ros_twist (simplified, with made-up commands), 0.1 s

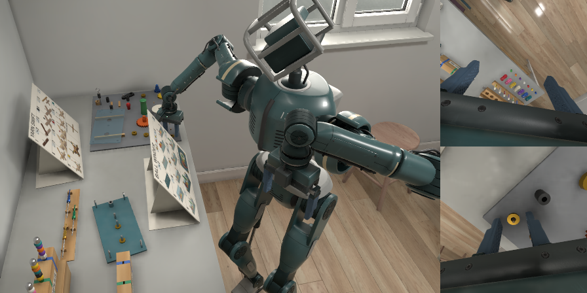R 67 -608 807, 0 0 -100, 51 -86 0, 41. L 358 260 1247, 0 0 -100, -4 100 0, 110. Base. Camera 926 625 1932, -54 -56 -63, -73 68 2

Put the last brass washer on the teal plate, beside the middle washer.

right_twist: {linear: {x: 0.000, y: 0.007, z: -0.027}, angular: {x: 0.00, y: 0.00, z: 0.00}}
right_gripper: {position: 0.041}
left_twist: {linear: {x: 0.000, y: 0.000, z: 0.000}, angular: {x: 0.00, y: 0.00, z: 0.00}}
left_gripper: {position: 0.110}
cmd_vel: {linear: {x: 0.000, y: 0.000}, angular: {z: 0.00}}
